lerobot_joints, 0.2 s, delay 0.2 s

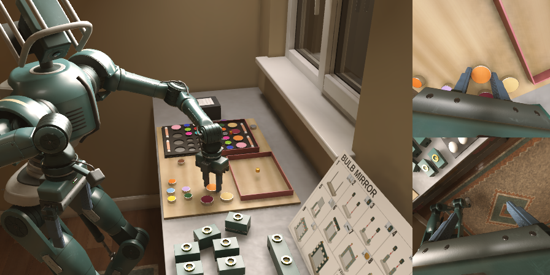R joints 26 100 -5 111 -74 105 -159, 321 -451 319, 0 0 -100, 0 -100 0, 110. L joints 65 29 -80 85 -112 86 -61, 490 129 30, 0 1 -100, 90 -44 -1, 43. Torso joints 371. Base. Camera 754 -1053 878, -20 86 -48, 98 21 -3
{"right_j1.pos": 25.6, "right_j2.pos": 100.1, "right_j3.pos": -5.5, "right_j4.pos": 111.1, "right_j5.pos": -73.6, "right_j6.pos": 105.3, "right_j7.pos": -159.4, "right_grip.pos": 100, "left_j1.pos": 64.9, "left_j2.pos": 28.9, "left_j3.pos": -80.5, "left_j4.pos": 85.3, "left_j5.pos": -111.7, "left_j6.pos": 85.9, "left_j7.pos": -60.6, "left_grip.pos": 39, "t1.pos": 371.3, "forward.pos": 0.0, "left.pos": 0.0, "turn_left.pos": 0.0}

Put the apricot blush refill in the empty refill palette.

{"right_j1.pos": 25.6, "right_j2.pos": 100.1, "right_j3.pos": -5.5, "right_j4.pos": 111.2, "right_j5.pos": -73.6, "right_j6.pos": 105.3, "right_j7.pos": -159.4, "right_grip.pos": 100, "left_j1.pos": 66.6, "left_j2.pos": 36.8, "left_j3.pos": -78.6, "left_j4.pos": 95.3, "left_j5.pos": -109.0, "left_j6.pos": 89.3, "left_j7.pos": -59.1, "left_grip.pos": 37, "t1.pos": 371.3, "forward.pos": -0.1, "left.pos": 0.1, "turn_left.pos": 0.0}
